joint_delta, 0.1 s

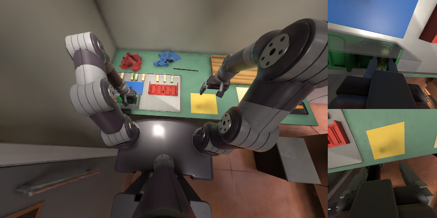R joints 10 2 20 123 0 35 -10, 338 -239 218, 0 0 -100, 0 -100 0, 94. L joints 21 26 42 107 49 11 -66, 332 257 33, 1 -16 -99, 6 -99 16, 29. Torso joints 778. Base. Camera -2 5 778, 36 3 -93, 8 -100 0

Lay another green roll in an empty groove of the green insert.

R500499500501500499499500 L504495445549460508537500
